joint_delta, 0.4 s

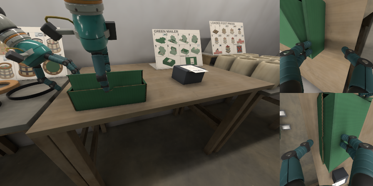R joints 115 38 -90 108 77 -76 96, 468 8 894, 31 -1 -95, 95 4 31, 70, tips 0 -43 146, 12 45 146, -12 44 147. L joints 85 57 -66 72 111 -69 -66, 588 164 849, -1 -50 -87, 4 87 -50, 78, tips 0 49 146, 12 -46 147, -12 -45 147. Torso joints 435. Base. Head -15 31. Camera 189 -24 995, 83 -22 -52, -26 -97 0

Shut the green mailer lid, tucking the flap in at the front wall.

R500500500499500500499498t500500500i500496500m500499500 L503499497501493500505497i500506500m500499500 B500500500 E501500
